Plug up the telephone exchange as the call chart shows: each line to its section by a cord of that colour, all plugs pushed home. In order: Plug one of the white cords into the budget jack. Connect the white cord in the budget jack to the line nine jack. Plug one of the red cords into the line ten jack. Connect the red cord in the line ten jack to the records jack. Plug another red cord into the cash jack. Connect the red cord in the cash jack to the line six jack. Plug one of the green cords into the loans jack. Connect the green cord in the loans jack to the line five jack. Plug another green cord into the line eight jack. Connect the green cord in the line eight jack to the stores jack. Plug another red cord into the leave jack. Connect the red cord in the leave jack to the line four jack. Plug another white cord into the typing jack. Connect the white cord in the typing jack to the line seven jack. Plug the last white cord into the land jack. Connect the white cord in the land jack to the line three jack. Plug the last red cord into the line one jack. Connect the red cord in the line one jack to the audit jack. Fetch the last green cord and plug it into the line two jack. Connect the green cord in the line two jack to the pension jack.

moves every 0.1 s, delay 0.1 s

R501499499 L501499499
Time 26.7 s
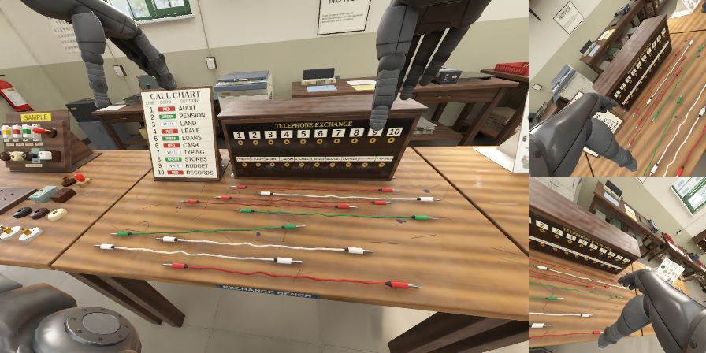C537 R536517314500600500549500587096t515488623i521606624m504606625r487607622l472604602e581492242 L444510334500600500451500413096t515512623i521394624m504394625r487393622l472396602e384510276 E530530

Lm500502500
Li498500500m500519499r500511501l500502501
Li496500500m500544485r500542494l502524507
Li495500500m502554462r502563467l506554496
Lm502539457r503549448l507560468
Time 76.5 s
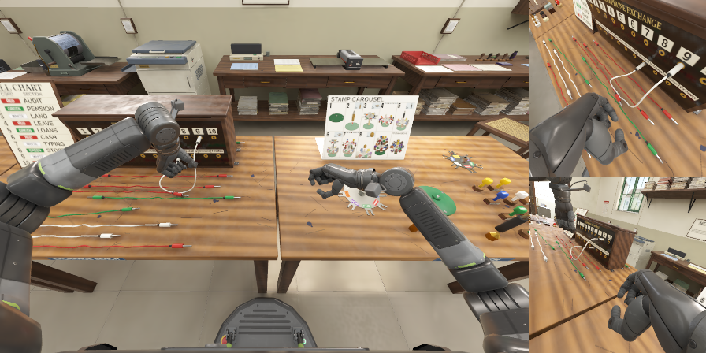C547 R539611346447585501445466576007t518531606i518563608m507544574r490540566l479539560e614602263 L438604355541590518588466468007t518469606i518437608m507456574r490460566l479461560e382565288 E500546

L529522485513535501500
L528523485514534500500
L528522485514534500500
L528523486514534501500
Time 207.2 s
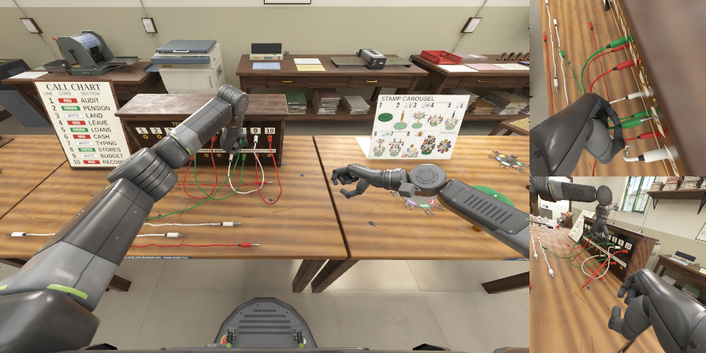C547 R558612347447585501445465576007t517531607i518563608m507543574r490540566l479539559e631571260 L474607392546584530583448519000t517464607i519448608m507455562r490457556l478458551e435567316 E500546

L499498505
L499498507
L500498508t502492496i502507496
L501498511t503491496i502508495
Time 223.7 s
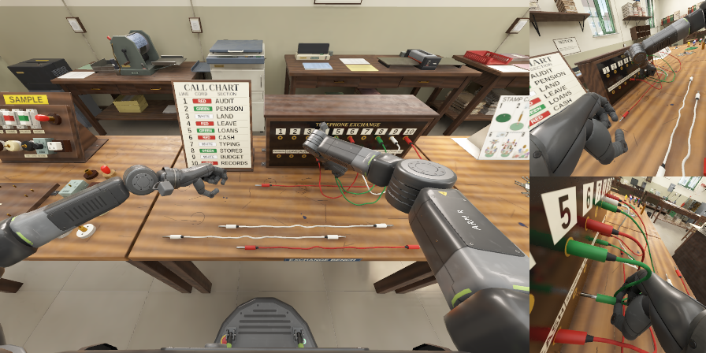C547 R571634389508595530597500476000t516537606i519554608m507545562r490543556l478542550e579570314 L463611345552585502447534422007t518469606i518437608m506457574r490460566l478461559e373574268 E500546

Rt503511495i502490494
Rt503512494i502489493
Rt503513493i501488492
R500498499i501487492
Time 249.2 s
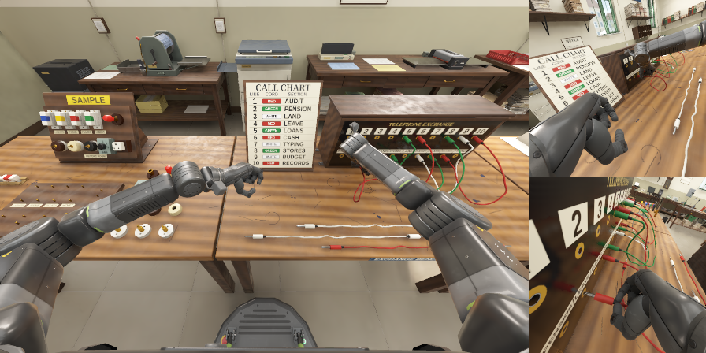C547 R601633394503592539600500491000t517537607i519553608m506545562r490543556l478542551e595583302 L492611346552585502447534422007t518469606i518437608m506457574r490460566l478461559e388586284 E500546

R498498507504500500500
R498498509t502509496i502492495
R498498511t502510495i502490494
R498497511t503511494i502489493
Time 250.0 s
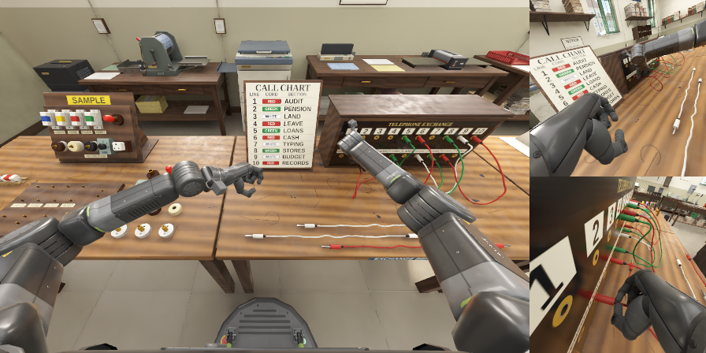C547 R601633401504591542600500490000t515537606i519553608m506545562r490543556l478542551e589582306 L492611346552585502447534422007t518469606i518437608m506457574r490460566l478461559e388586285 E500546

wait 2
R498496508501499500500
hold
R498497507
R499498504
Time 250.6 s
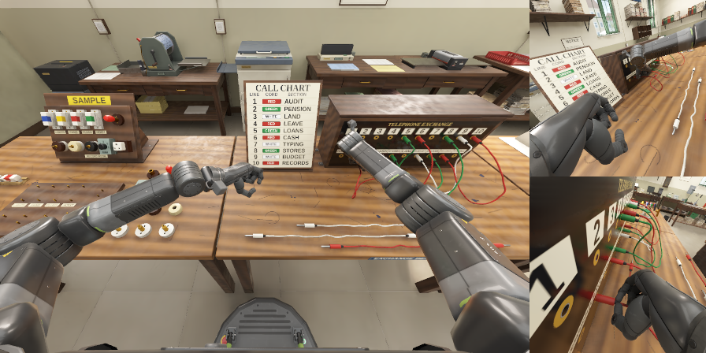C546 R601633401504590543600500491000t515537606i519553608m506545562r490543556l478542551e589582307 L492611346552585502447534422007t518469606i518437608m506457574r490460566l478461559e388586286 E500546

R499499502t504512493i503488492m500500501r500499501l500499501
R499499501t503505496i501497496m500499505r500498504l501498503
R498499500t502497500i499506499m500499509r500498507l501499505
R498498500t502494502i499509500m500499506r500498508l501499505
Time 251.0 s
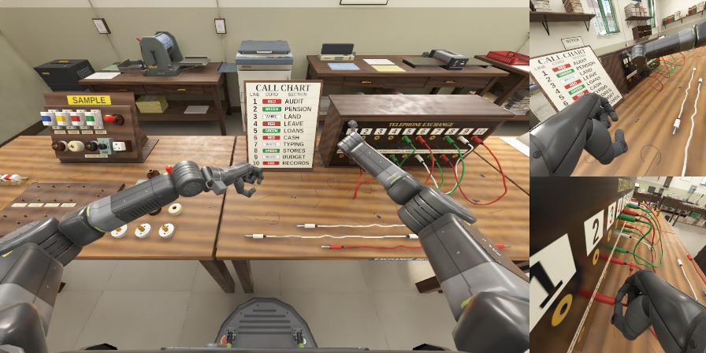C547 R601633400504590543600500491000t516537605i519554607m506544565r490542558l478541553e591583305 L492611346552585502447534422007t518469606i518437608m506457574r490460566l478461559e388586285 E500546

R499494495t502493502i499509501m500500503l500499503
R499490488500499500500t502493502i499505501m500500502r500499503l500500502
R501487480499496499500t501498500m500500502r500500502l500500502
R502486475498489498500m500500502
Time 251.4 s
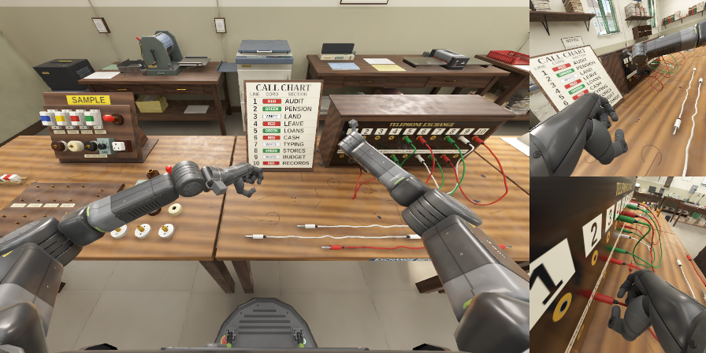C547 R600631397503590543600500492009t518530607i518563608m506544571r490540565l478540557e596583301 L492611346552585502447534422007t518469606i518437608m506457574r490460566l478461559e388585284 E500546

R504484469497481497500i500499500m500500502e544494468
R505484462496473495500t499501500m500500502l500499501e551488459
R505484460495467494500m500500502e551483453
R505487464494465493500e543480454
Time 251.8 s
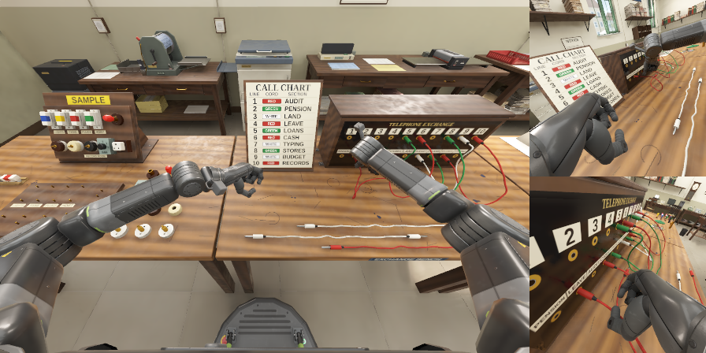C547 R602625384496592539597494523007t518531607i518563608m506544573r490540566l478539559e616579285 L492611346552585502447534422007t518469606i518437608m506457574r490460566l478461559e388586284 E500546

R505490473494464493500
R505495482494464493500
R505500489494464493500l501500500
R506503495494464493500
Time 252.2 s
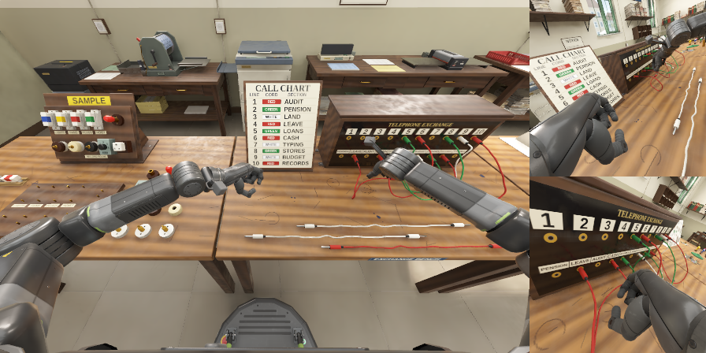C547 R604622374489596527573489568007t517531607i518563608m506543574r490540566l478539559e627571272 L492612346552585502447534422007t518469606i518437608m506457574r490460566l478461559e388586285 E500546

R506505499494464493500
R506506503495464493500
R505508504495465493500
R505509505495466493500e498493510
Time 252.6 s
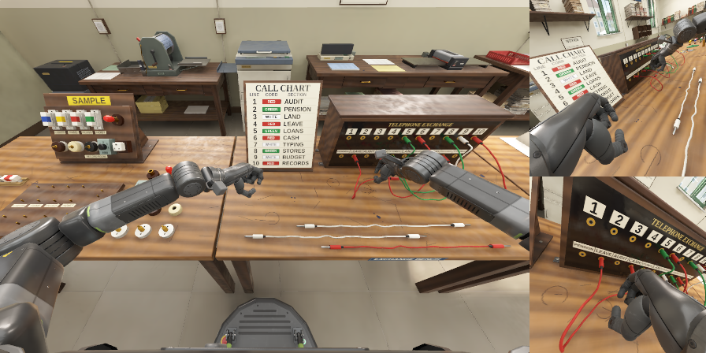C547 R606626373488598513528491595007t517531607i518563608m506543574r490540566l479539559e629568270 L492612346552585502447534422007t518469606i518437608m506457574r490460566l478461559e388586285 E500546

R504511506495467494500
R505513508496468494500
R502518508497473495500
R501524509498482496500
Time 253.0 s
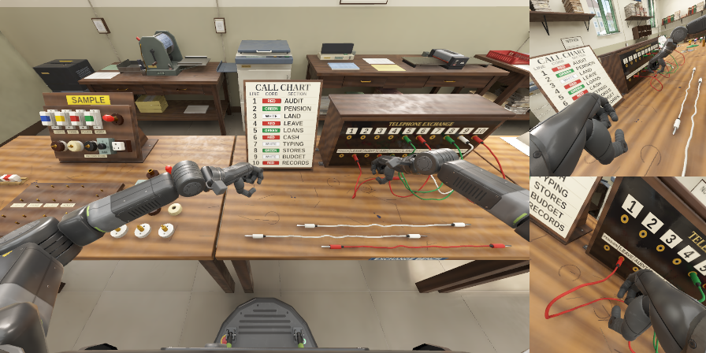C547 R609631376494600502483497598007t517531607i518563608m506543574r490540566l479539559e625569277 L492611346552585502447534422007t518469606i518437608m506457574r490460566l478461559e388585285 E500546

R499527509498490497500
R499524508
R499516505
R499507502
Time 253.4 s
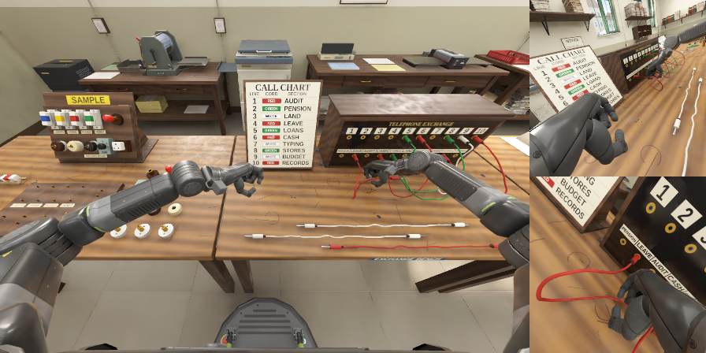C547 R609641380496600499470500596007t517531607i518563608m506543574r490540566l479539559e619575283 L492611346552585502447534422007t518469606i518437608m506457574r490460566l478461559e388585284 E500546

R499501500501500500500
hold
hold
R498504507500498500500t500501500i500499500
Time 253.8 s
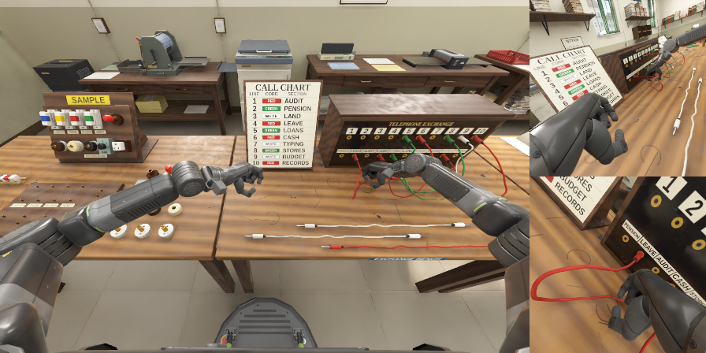C547 R609643380496600500470499595007t517531607i518563608m506543574r490540566l479539559e619575283 L492611346552585502447534422007t518469606i518437608m506457574r490460566l478461559e388585285 E500546

R496510514499497500500
R494514513499497499500t501503498i501497498r500500499
R496513508500498499500t500501500i500499500r500500499
R499513503r499500500
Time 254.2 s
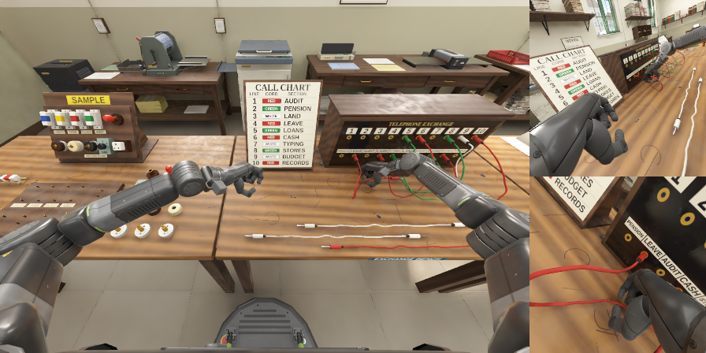C547 R608647385497600498467500594004t518533606i518561607m506544574r490540566l479539559e612579289 L492611346552585502447534422007t518469606i518437608m506457574r490460566l478461559e388585284 E500546

R500511500r500500501
R499506499
R499502499
hold
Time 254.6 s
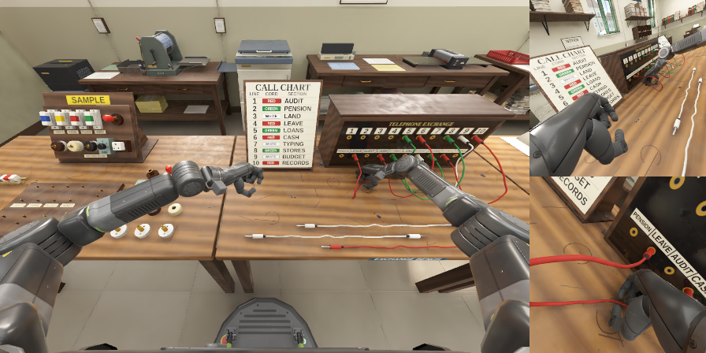C547 R608651386497600499467500594004t517533607i518561608m506544574r490540566l479539559e610581291 L492611346552585502447534422007t518469606i518437608m506457574r490460566l478461559e388585285 E500546

Rt500502500i500497500
Rt500505500i500495500
hold
Ri500495500
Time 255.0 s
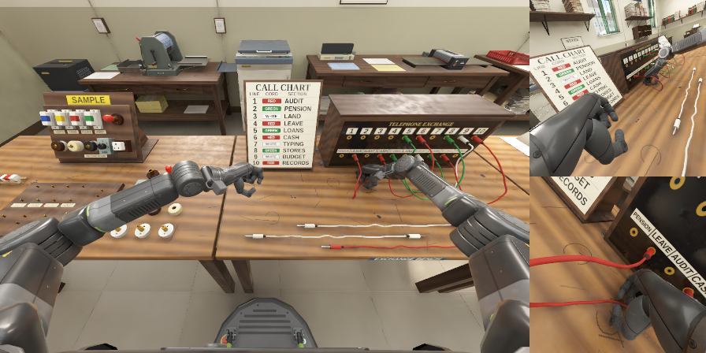C547 R608651386497600499467500594000t517536606i518558608m506544574r490540567l479539559e610581291 L492611346552585502447534422007t518469606i518437608m506457574r490460566l478461559e388585285 E500546

Ri500495500
Rt500501500
Rt500502500i500496500
Rt500504500i500495500
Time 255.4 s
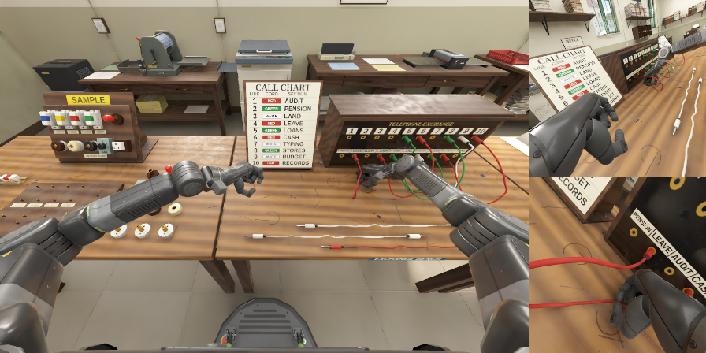C547 R608651386497600499467499594000t517538607i519554608m506544574r490540567l479539559e610581291 L492611346552585502447534422007t518469606i518437608m506457574r490460566l478461559e388585285 E500546

Rt500505499i501495499
Rt500501499i500497499
Rt501504497i501496497m500500499r500500499
Rt501508495i502493495m500500497r500500497l500500498
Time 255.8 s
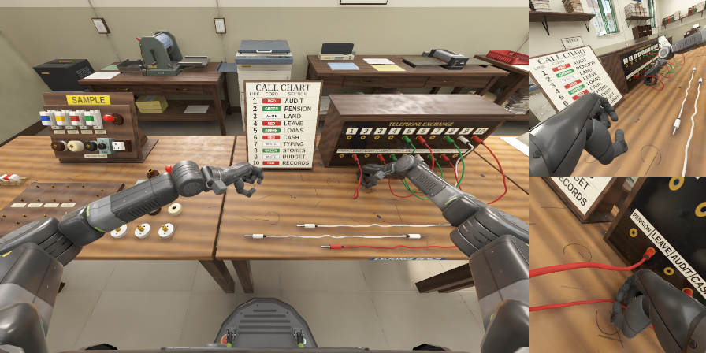C547 R608651386497600499467499594000t517538607i519553609m506544574r490540567l479539559e610581291 L492611346552585502447534422007t518469606i518437608m506457574r490460566l478461559e388585285 E500546

R499500498t501511494i502491494
R499498498m500500497r500500497l501500497
R499495498i501491495m500500497r500500497
R500492499m500500497r500500497l501501497
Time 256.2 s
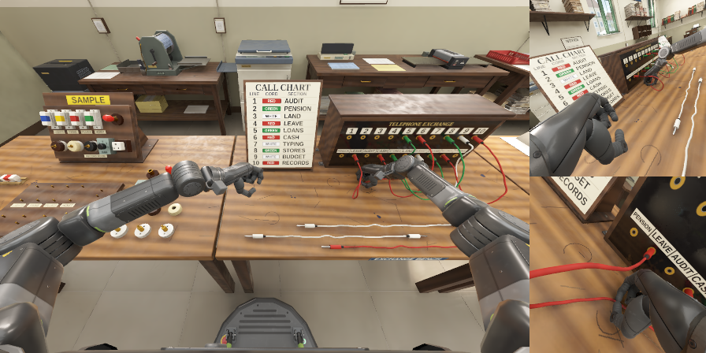C547 R608651385497600499466500594000t518539607i519553608m506544570r490540563l479539557e611580290 L492611346552585502447534422007t518469606i518437608m506457574r490460566l478461559e388585285 E500546

R499491499m500500497r500500497
R499494499m500500497r500500497l500500498
Rm500500497r500500497l500500498
Rm500500497l500500498
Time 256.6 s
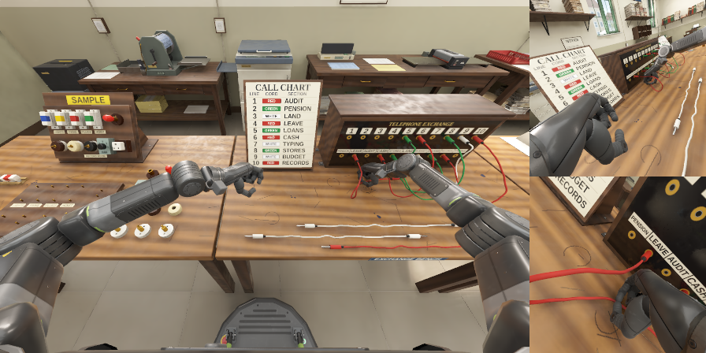C547 R608649385497600499466500594000t518539607i519553608m507544566r491540559l479540554e611580290 L492611346552585502447534422007t518469606i518437608m506457574r490460566l478461559e388585285 E500546

Rm500500497r500501498l500501498
Rm500501498
R498500499r499501499l500501499
R498504498500499500500r499501499
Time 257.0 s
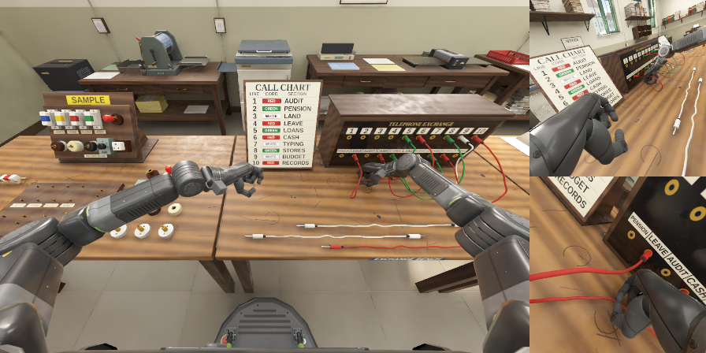C547 R608649385497600499467500594000t518539607i519553608m507544563r491541557l479541551e611580290 L492611346552585502447534422007t518469606i518437608m506457574r490460566l478461559e388585284 E500546

R497505492500498500500l500501500
R496502483500498500500r500502499
R495499476500498500500e520494478
R494498473500497500500e520492477
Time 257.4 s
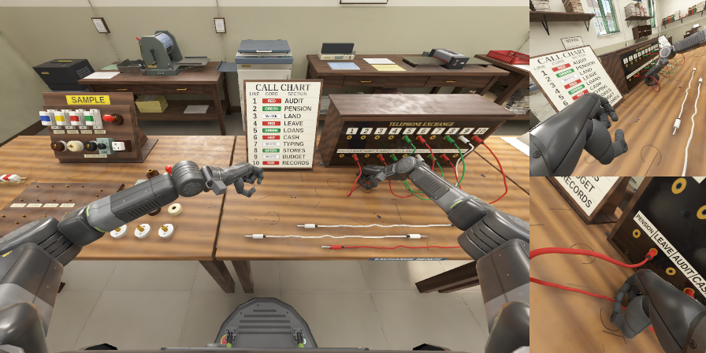C547 R607651381497600499464500593000t518539607i519553608m507545563r490542556l478542551e616579284 L492611346552585502447534422007t518469606i518437608m506457574r490460566l478461559e388585284 E500546

R492498473
R490499474500498500500
R486499474
R482498474
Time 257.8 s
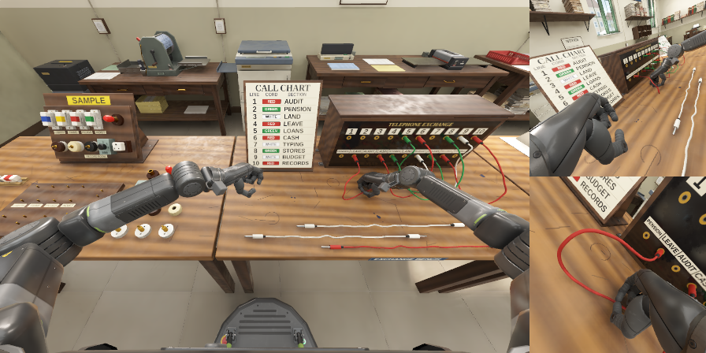C547 R604651371497600499461500592000t518539607i519553608m507545563r490543556l478542551e623577276 L492612346552585502447534422007t518469606i518437608m506457574r490460566l478461559e388586285 E500546

R479499474500501501500
R476499475500503501500
R473498477500504500500
R471498480500504500500
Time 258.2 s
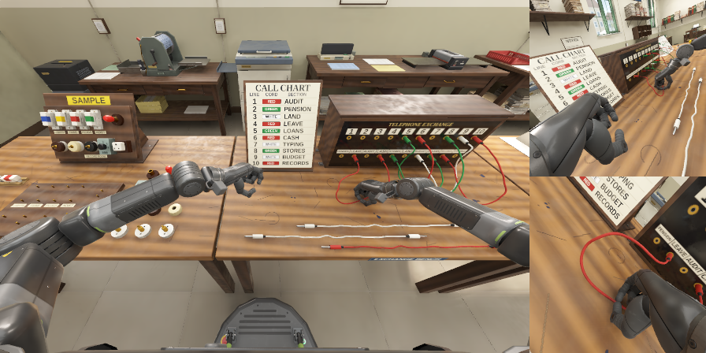C547 R595651360497600499464500593000t518539607i519553608m507545563r490543556l478542551e628574269 L492611346552585502447534422007t518469606i518437608m506457574r490460566l478461559e388586285 E500546

R470498483499505500500
R468499485499505500500
R465499488500506500500
R464499493500507501500
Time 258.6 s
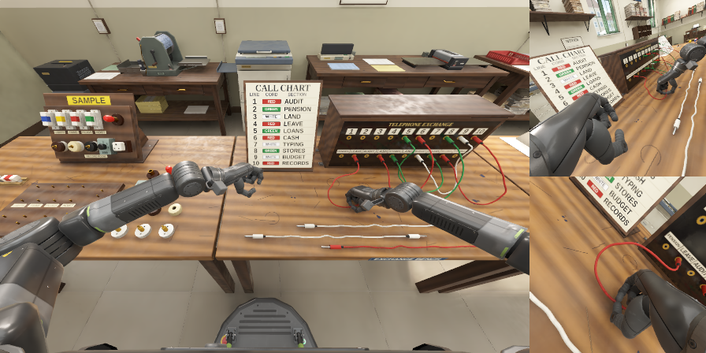C547 R583651353497600499470500595000t518539607i519553608m507545563r490543556l478542551e628575267 L492611346552585502447534422007t518469606i518437608m506457574r490460566l478461559e388586285 E500546

R463499496500508501500
R463499498500508500500e490514512
R463499498500508500500e488515514
R463498499500508500500e485517515
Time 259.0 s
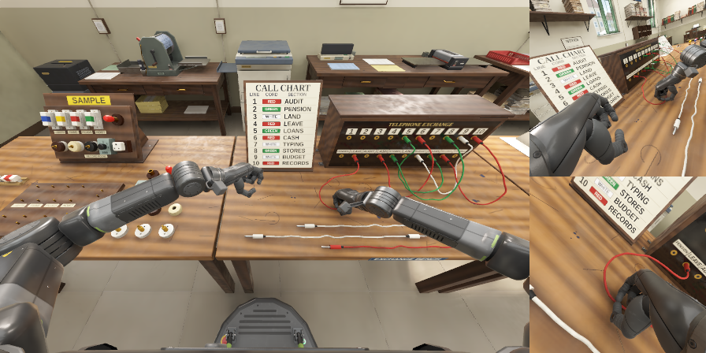C547 R568651351496600499481500598000t518539607i519553608m507545563r490543556l478542551e624581272 L492611346552585502447534422007t518469606i518437608m506457574r490460566l478461559e388586285 E500546

R466499498500507500500e484517514
R471499498500506500500
R481499498500504499500
R491499499
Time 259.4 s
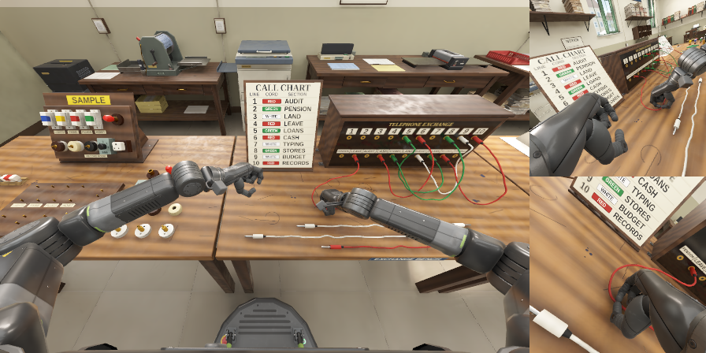C547 R555651351496600500490500600000t518539607i519553608m507545563r490543556l478542551e618587276 L492611346552585502447534422007t518469606i518437608m506457574r490460566l478461559e388586285 E500546

R498499499500501500500
hold
R500499499
hold
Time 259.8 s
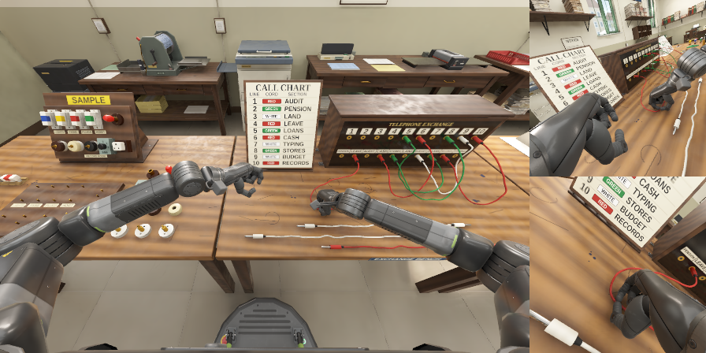C547 R554651351496600500492500600000t518539607i519553608m507545563r490543556l478542551e618587277 L492611346552585502447534422007t518469606i518437608m506457574r490460566l478461559e388586285 E500546

hold
hold
R500500500
hold
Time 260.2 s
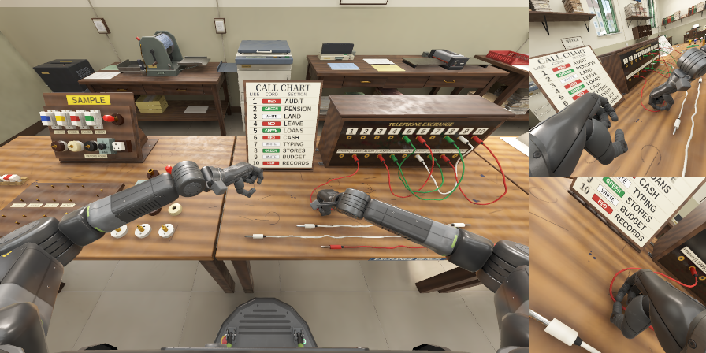C547 R554651351496600500492500600000t518539607i519553608m507545563r490543556l478542551e618587277 L492611346552585502447534422007t518469606i518437608m506457574r490460566l478461559e388586285 E500546

hold
R499499499
hold
hold
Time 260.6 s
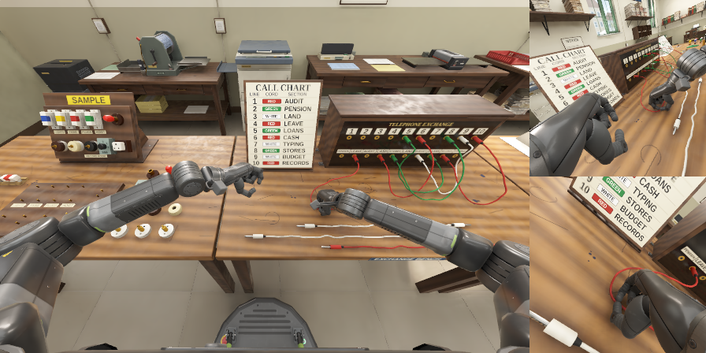C547 R554651351496600500492500600000t518539607i519553608m507545563r490543556l478542551e618587277 L492611346552585502447534422007t518469606i518437608m506457574r490460566l478461559e388586285 E500546

hold
hold
Rt501507495i502493495m500500501r500500501l500500501
Rt500501498i500501498m500499505r500499502l501499504
Rt499494499i498508499m500500506r500498506l501498506
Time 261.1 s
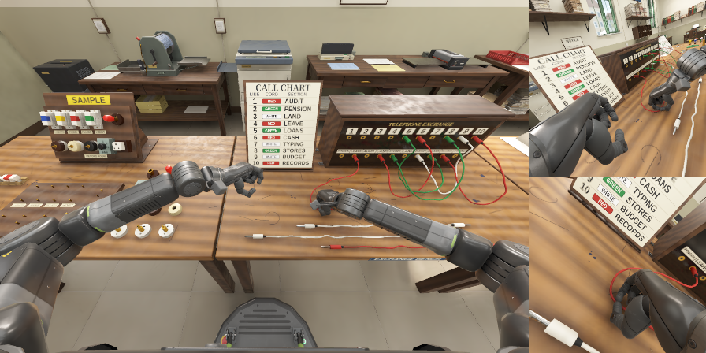C547 R554651351496600500492500600000t518539607i520553608m507545564r490543557l478542552e618587277 L492611346552585502447534422007t518469606i518437608m506457574r490460566l478461559e388586285 E500546

Rt499492500i498509500m500499508l500499503
Ri498508501m500500503l500500502
Ri499503500m500500502r500500502l500500502
Rt500499500i500501500m500500502r500500502
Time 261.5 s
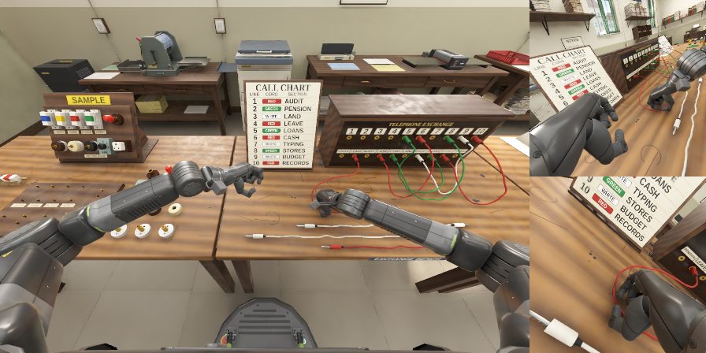C547 R554651351496600500492500600007t517531606i518563608m507544571r490541562l478540556e618587277 L492611346552585502447534422007t518469606i518437608m506457574r490460566l478461559e388586285 E500546

Rr500500502
Rm500500502r500500502l500500501
Rr500500502
hold
Rl501499501
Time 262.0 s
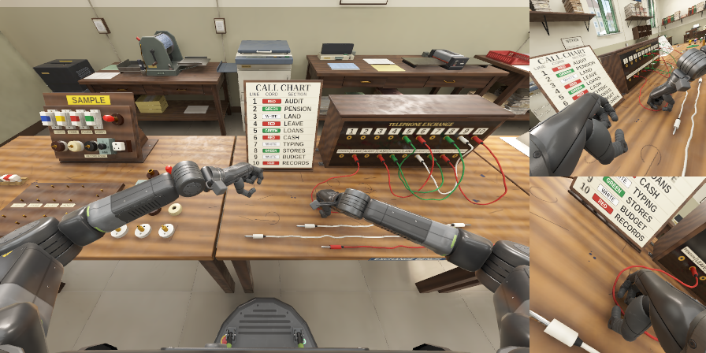C547 R554651351496600500492500600007t517531606i518563608m507544574r490541566l479539559e618587277 L492611346552585502447534422007t518469606i518437608m506457574r490460566l478461559e388586285 E500546

hold
R500497499 L496499499500499500500
R500491499 L485501499499496500500
R500484499 L471503499497492499500
R499479499500498501500 L456505499495488499500
R499476499501496503500 L444507498493486499500
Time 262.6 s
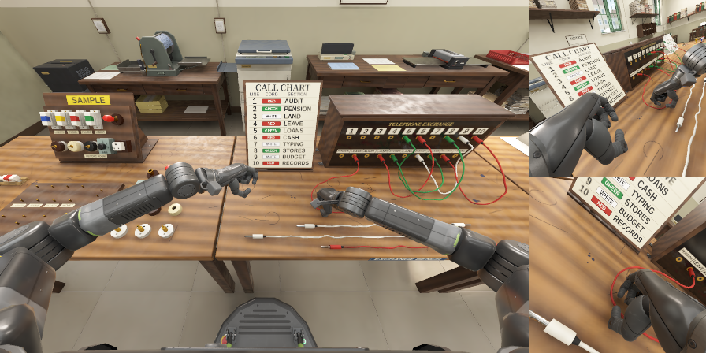C547 R554647351496600500492500600007t517531606i518563608m507544574r490541566l479539560e619585277 L484612346553585503454532417007t518469606i518437608m506457574r490460566l478461559e382584278 E500546

R500473498502493506500 L435509498492483499500
R500472496504490508500 L433508498492482499500
R501470496505486512500 L431509498492482500500
R500469495505483514500 L432509499492482500500
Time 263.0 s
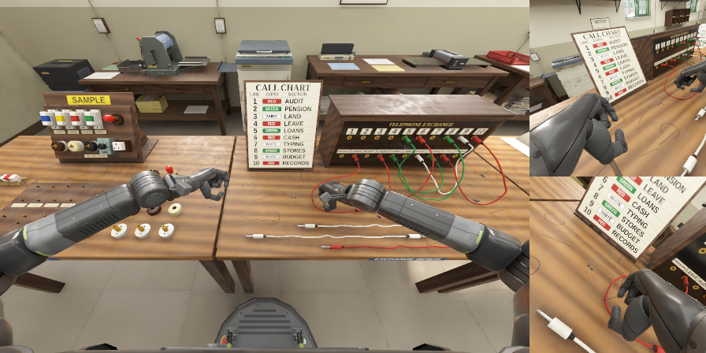C547 R553636350487599502480495598007t517531606i518563608m507544574r490541566l479539560e625578272 L458616346553585507476523406007t518469606i518437608m506457574r490460566l478461559e370575261 E500546

R501467495505481515500 L431509499492482500500
R501467495506481516500 L431509500492482499500
R502469497506483516500 L433508500492482499500
R502471498505485514500 L435509500492482500500
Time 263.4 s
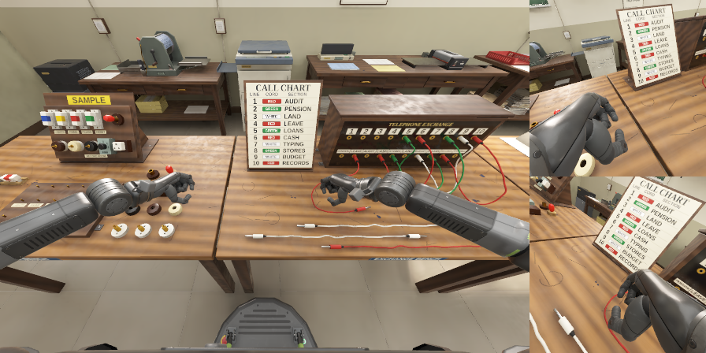C547 R553623348466594503458481589007t517531606i518563608m507544574r490541566l479539560e630569266 L429620345552585511501512401007t518469606i518437608m506457574r490460566l478461559e364564249 E500546

R501475498504487512500 L441508499493484500500
R499480498504488510500 L447507499494486500500
R500485498503491508500 L460505500496490500500
R500490499502494505500 L475503500497493500500
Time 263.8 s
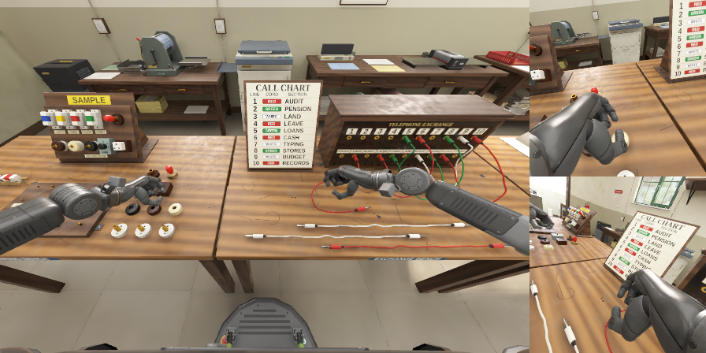C547 R553613348451587502447469579007t517531606i518563608m507544574r490541566l479539560e631570264 L405623345550586514523502403007t518469606i518437608m506457574r490460566l478461559e363558244 E500546

R500495499501497503500 L488501500
hold
R500499500
hold
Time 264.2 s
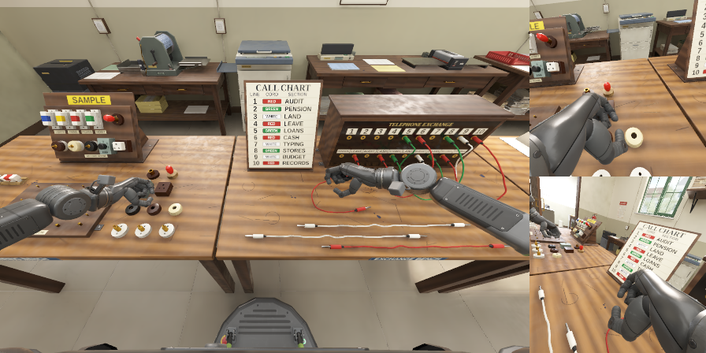C547 R552611347447585501445466576007t517531606i518563608m507544574r490541566l479539560e631570264 L401624345549586514527500404007t518469606i518437608m506457574r490460566l478461559e363557243 E500546

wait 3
L502499501
R501500501
hold
hold
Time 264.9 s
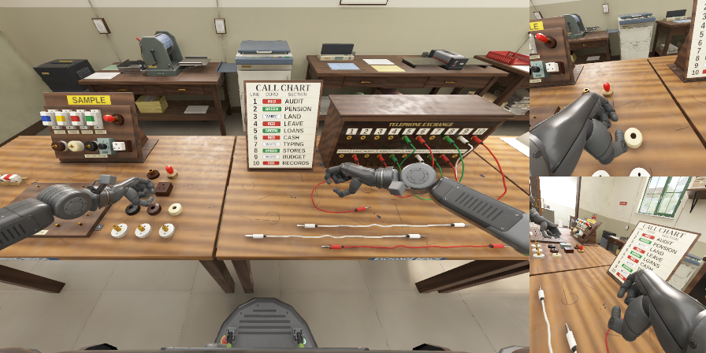C547 R552611347448585501445466576007t517531606i518563608m507544574r490541566l479539560e631570264 L401624345549586514527500404007t518469606i518437608m506457574r490460566l478461559e363557243 E500546

hold
B500498500
B500494500
B500488500
B500482500
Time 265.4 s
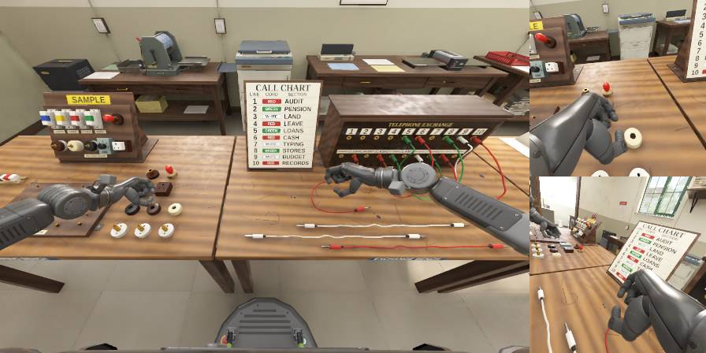C547 R553611347448585501445466576007t517531606i518563608m507544574r490541566l479539560e633570264 L402624345549586514527500404007t518469606i518437608m506457574r490460566l478461559e365557243 E500546

B500476500
B500470500
B500464500
B500459500
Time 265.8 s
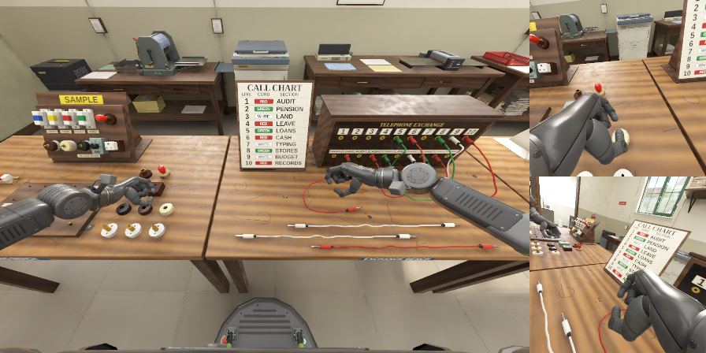C547 R553611347448585501445466576007t517531606i518563608m507544574r490541566l479539560e634570264 L402624345549586514527500404007t518469606i518437608m506457574r490460566l478461559e366557243 E500546

B500455500
B500450500
B500447500
B500443500
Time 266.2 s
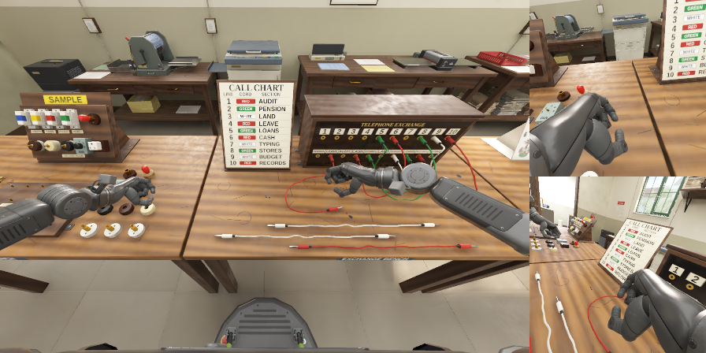C547 R553611347448585501445466576007t517531606i518563608m507544574r490541566l479539560e634570264 L401624345549586514527500404007t518469606i518437608m506457574r490460566l478461559e366557243 E500546

B500439500
B500436500
B500434500
B500431500
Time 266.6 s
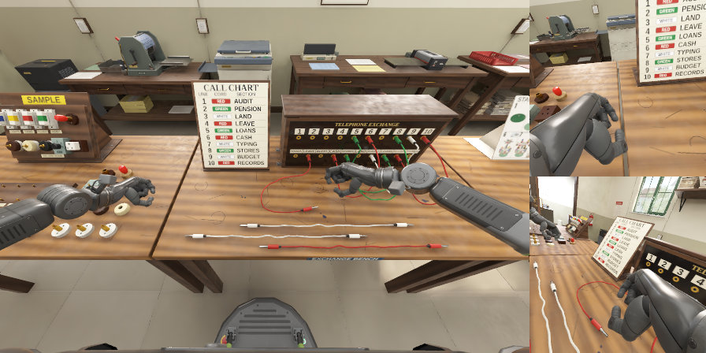C547 R553611347448585501445466576007t517531606i518563608m507544574r490541566l479539560e635570264 L401624345549586514527500404007t518469606i518437608m506457574r490460566l478461559e367557243 E500546

B501430500
B500430500
R500499500 L500500500 B500429500
B500430500
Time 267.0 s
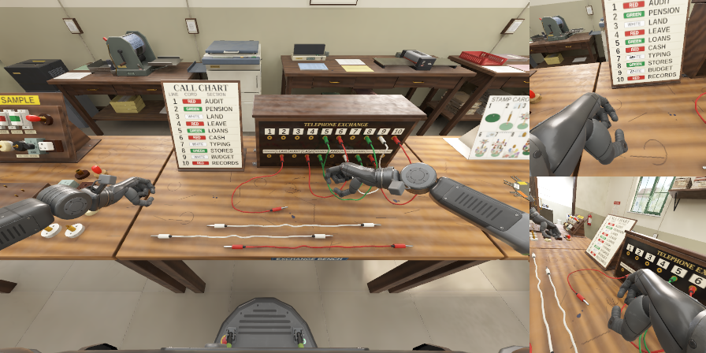C547 R552611347448585501445466576007t517531606i518563608m507544574r490541566l479539560e635570264 L401624345549586514527500404007t518469606i518437608m506457574r490460566l478461559e367557243 E500546

B500431500
B500431500
B500434499
B500435499
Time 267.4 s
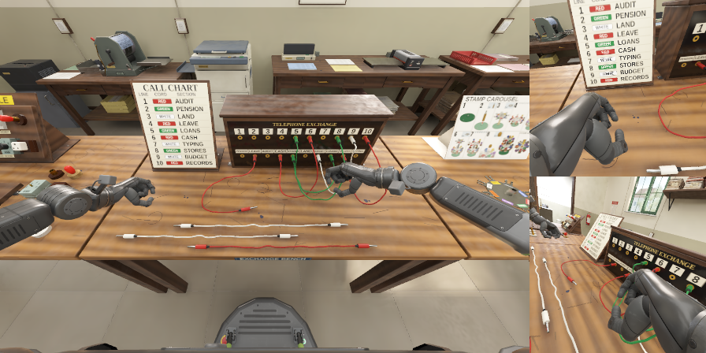C547 R552611347447585501445466576007t517531606i518563608m507544574r490541566l479539560e634570264 L401624345549586514527500404007t518469606i518437608m506457574r490460566l478461559e366557244 E500546

B500438500
B500441501
B500445500
B500449500
